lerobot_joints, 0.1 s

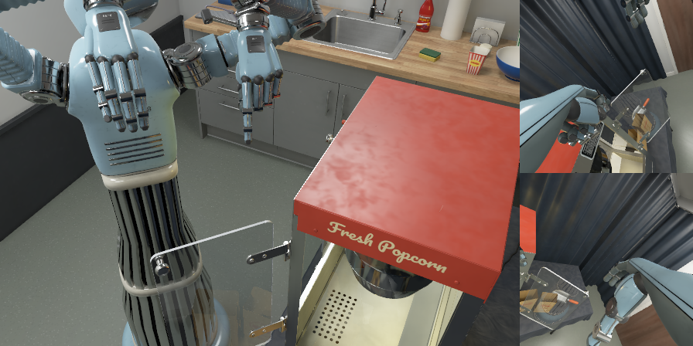R joints 138 52 -78 97 -84 91 -104, 432 23 1641, 0 0 -100, 100 0 0, 108, tips 16 23 126, 25 155 127, 7 155 127, -11 156 122, -28 156 103. L joints 87 103 -40 122 104 -81 41, 393 244 1548, -6 -2 -100, -99 16 6, 0, tips 34 -119 85, 31 -167 127, 6 -62 69, -9 -58 63, -22 -57 57. Torso joints 666. Camera 1165 23 2080, -72 22 -65, 30 95 0
{"right_j1.pos": 138.3, "right_j2.pos": 51.6, "right_j3.pos": -78.1, "right_j4.pos": 96.8, "right_j5.pos": -84.4, "right_j6.pos": 91.2, "right_j7.pos": -104.0, "right_grip.pos": 100, "right_thumb_x.pos": 16.1, "right_thumb_y.pos": 22.8, "right_thumb_z.pos": 126.3, "right_index_x.pos": 24.9, "right_index_y.pos": 155.3, "right_index_z.pos": 127.3, "right_middle_x.pos": 6.5, "right_middle_y.pos": 155.1, "right_middle_z.pos": 127.3, "right_ring_x.pos": -11.4, "right_ring_y.pos": 155.8, "right_ring_z.pos": 122.5, "right_little_x.pos": -28.0, "right_little_y.pos": 155.9, "right_little_z.pos": 103.0, "left_j1.pos": 87.4, "left_j2.pos": 103.2, "left_j3.pos": -39.5, "left_j4.pos": 121.9, "left_j5.pos": 103.7, "left_j6.pos": -81.3, "left_j7.pos": 40.8, "left_grip.pos": 0, "left_thumb_x.pos": 34.0, "left_thumb_y.pos": -119.2, "left_thumb_z.pos": 85.5, "left_index_x.pos": 31.5, "left_index_y.pos": -166.7, "left_index_z.pos": 127.3, "left_middle_x.pos": 6.3, "left_middle_y.pos": -62.4, "left_middle_z.pos": 68.6, "left_ring_x.pos": -9.1, "left_ring_y.pos": -58.2, "left_ring_z.pos": 62.7, "left_little_x.pos": -21.6, "left_little_y.pos": -57.3, "left_little_z.pos": 56.7, "t1.pos": 665.5}

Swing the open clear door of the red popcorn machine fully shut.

{"right_j1.pos": 138.2, "right_j2.pos": 51.7, "right_j3.pos": -78.1, "right_j4.pos": 96.9, "right_j5.pos": -84.3, "right_j6.pos": 91.2, "right_j7.pos": -104.0, "right_grip.pos": 100, "right_thumb_x.pos": 16.1, "right_thumb_y.pos": 22.8, "right_thumb_z.pos": 126.3, "right_index_x.pos": 24.9, "right_index_y.pos": 155.3, "right_index_z.pos": 127.3, "right_middle_x.pos": 6.6, "right_middle_y.pos": 155.1, "right_middle_z.pos": 127.3, "right_ring_x.pos": -11.4, "right_ring_y.pos": 155.8, "right_ring_z.pos": 122.5, "right_little_x.pos": -28.0, "right_little_y.pos": 155.9, "right_little_z.pos": 103.0, "left_j1.pos": 88.6, "left_j2.pos": 93.5, "left_j3.pos": -43.8, "left_j4.pos": 119.6, "left_j5.pos": 96.4, "left_j6.pos": -80.2, "left_j7.pos": 43.9, "left_grip.pos": 0, "left_thumb_x.pos": 34.6, "left_thumb_y.pos": -119.6, "left_thumb_z.pos": 85.9, "left_index_x.pos": 31.4, "left_index_y.pos": -166.9, "left_index_z.pos": 126.8, "left_middle_x.pos": 6.3, "left_middle_y.pos": -62.4, "left_middle_z.pos": 68.5, "left_ring_x.pos": -9.2, "left_ring_y.pos": -58.4, "left_ring_z.pos": 62.5, "left_little_x.pos": -21.3, "left_little_y.pos": -57.2, "left_little_z.pos": 56.6, "t1.pos": 666.2}
